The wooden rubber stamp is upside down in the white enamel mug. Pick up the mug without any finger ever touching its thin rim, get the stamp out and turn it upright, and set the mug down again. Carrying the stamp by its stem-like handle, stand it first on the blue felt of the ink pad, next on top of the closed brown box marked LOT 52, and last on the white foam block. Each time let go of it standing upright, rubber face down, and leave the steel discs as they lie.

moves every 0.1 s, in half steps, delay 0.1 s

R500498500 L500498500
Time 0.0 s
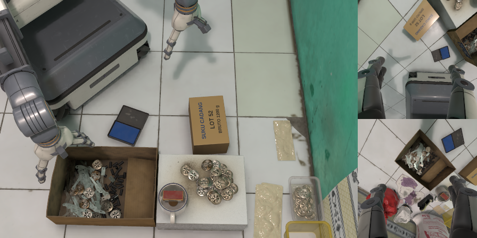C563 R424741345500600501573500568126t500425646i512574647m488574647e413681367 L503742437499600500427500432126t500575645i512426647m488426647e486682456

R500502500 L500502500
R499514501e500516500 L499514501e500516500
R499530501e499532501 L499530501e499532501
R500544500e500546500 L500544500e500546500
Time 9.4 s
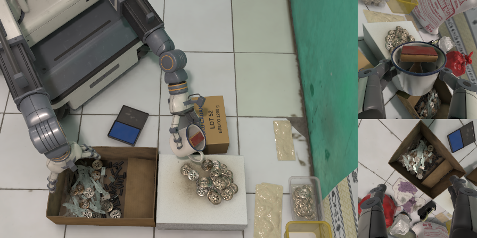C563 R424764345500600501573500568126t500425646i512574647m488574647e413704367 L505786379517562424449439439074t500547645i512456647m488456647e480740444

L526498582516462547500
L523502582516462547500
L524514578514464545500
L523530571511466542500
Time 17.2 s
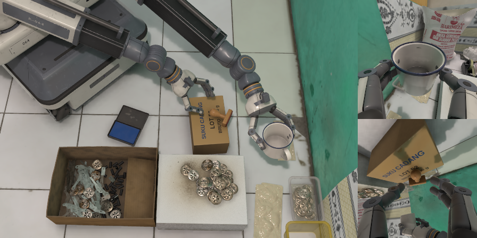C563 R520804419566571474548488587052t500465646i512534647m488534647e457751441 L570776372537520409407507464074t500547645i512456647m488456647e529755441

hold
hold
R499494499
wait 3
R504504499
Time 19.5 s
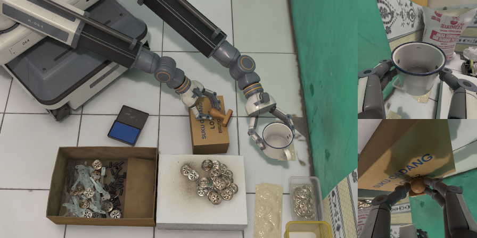C563 R527815415565571473549488586024t500479646i512521647m488520647e465760438 L570776372537520409407507464074t500547645i512456647m488456647e529755441

Rt500523489i500482493m500483493
Ri500481493m500482493
hold
Rt500521491
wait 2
R500482500
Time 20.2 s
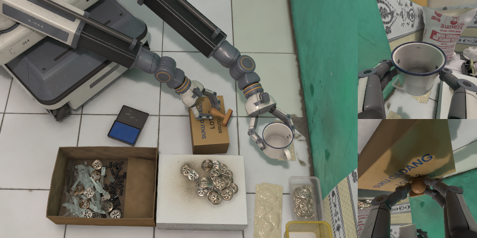C563 R527815415565571473549488586021t500482644i512520646m488519646e465760438 L570776372537520409407507464074t500547645i512456647m488456647e529755441

R497468500
R482450499503502500500
R465442496508506503500
R441452494521516507500
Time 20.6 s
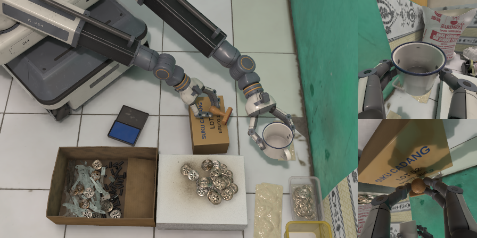C563 R525809415565571473549487586021t500482644i512520646m488519646e463755438 L570776372537520409407507464074t500547645i512456647m488456647e529755441

R425470493533526513500
R424484492541530516500
R428492490544534516500 L497496500
R431496490545536517500 L487498496
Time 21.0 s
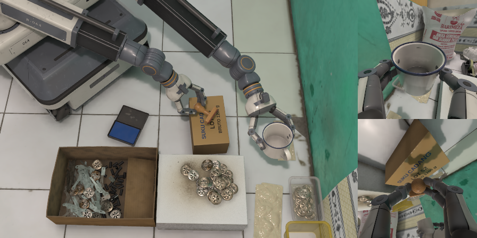C563 R511802413555581480564474573021t500482644i512520646m488519646e455744434 L570776372537520409407507464074t500547645i512456647m488456647e529755441

R431496490547534518500 L473502487
R431498490547534518500 L449508477501504501500
R431498490547534518500 L429512469501508501500
R431498490545534520500 L411514459504512501500
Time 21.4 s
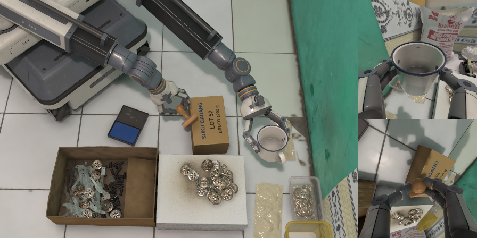C563 R496802412541591497583464543021t500482644i512520646m488519646e449739424 L564778369536520409407507465074t500547645i512456647m488456647e524756440

R431498490545534520500 L401518455506516503500
R431498490545536517500 L397518453506518506500
R429498489545536517500 L397518453506520506500
R429500489547534518500 L397518453504520504500
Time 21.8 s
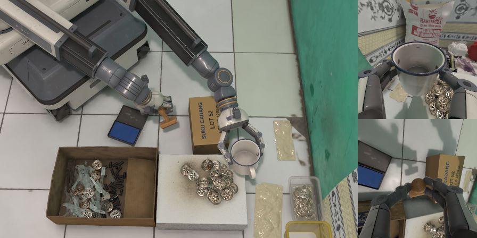C563 R480802411531593519594467507021t500482644i512520646m488519646e441738412 L544782360526524406403506475074t500547645i512456647m488456647e511757433

R429500489547534518500 L397520453504520504500
R429500489544534518500 L395520452507520504500
R428500490544534518500 L398518452507520504500
R425504490544532518500 L398518452504520504500
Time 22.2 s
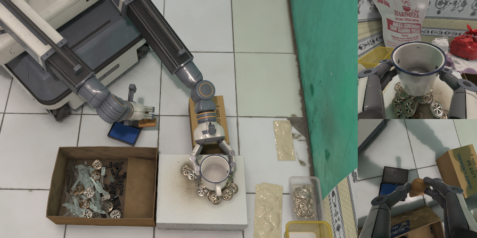C563 R465802409528586543595483473021t500482644i512520646m488519646e431742400 L521787349511529405401503489074t500547645i512456647m488456647e500759425

R422512490540528514500 L400524453504518504500
R429530492528520511500 L408538459503512503500
R445542493517512508500 L422552465501508501500
R470542496507506504500 L452558477
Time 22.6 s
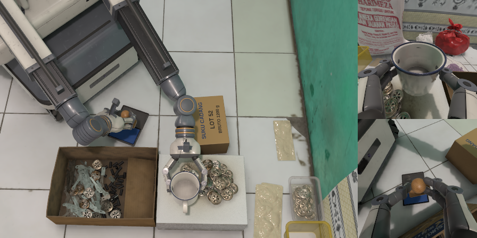C563 R449806407530575559588503452021t500482644i512520646m488519646e417750390 L500794339499532405400501502074t500547645i512456647m488456647e488763417

R490532499 L479552490
R500518500 L494538500
R500504500 L497522500
L500508500
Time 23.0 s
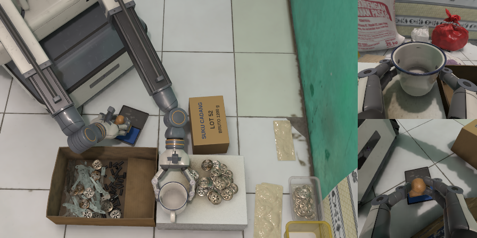C563 R445813407530573561586506450021t500482644i512520646m488519646e414757388 L493805336497532405400500503074t500547645i512456647m488456647e484773413

hold
hold
hold
hold
R500506500 L500498500t500480498i500517498m500517498
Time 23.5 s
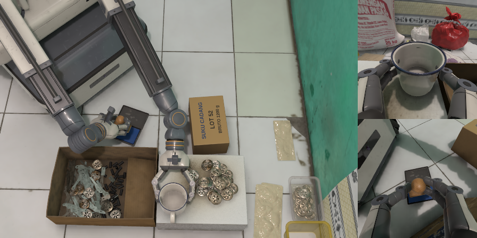C563 R445813407530573561586506450021t500482644i512520646m488519646e414757389 L493807336497532405400500503074t500547645i512456647m488456647e484774413

R500518500501500499500 Lt500493500i500506500m500506500
R499530499 Lt500501500i500499500m500499500
R499538499500502497500 Lt500502500i500498500m500498500
R499536499 Lt500503500i500497500m500497500
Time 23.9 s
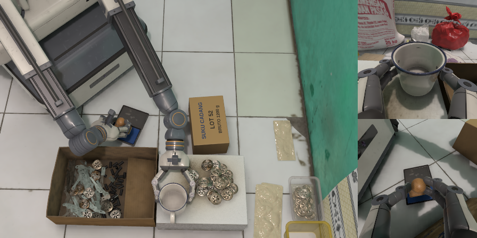C563 R445818407531573562586506450021t500482644i512520646m488519646e414761388 L493807336497532405400500503077t500549645i512455647m488455647e484775413

R500528500 Lt500503500i500496500m500496500
R500518500500500500500 Lt500511500i500488500m500488500
R500510500 L500496503t500515500i500483500m500483500
R500504500 L500492508
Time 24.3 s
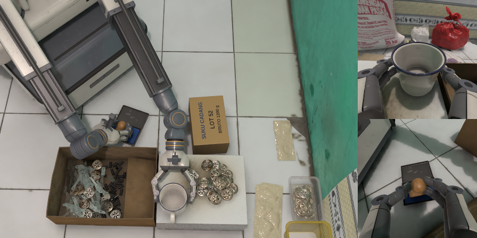C563 R445824407532572562586505449021t500482644i512520646m488519646e414767387 L493807336497532405400500503091t500555646i512447647m488447647e484775413

Rt500516494i500486495m500487496 L500488520
Rt500506499i500495499m500495499 L501478535
Rt500499500i500501500m500501500 L504468552
Rt500498500i500502500m500502500 L514450571
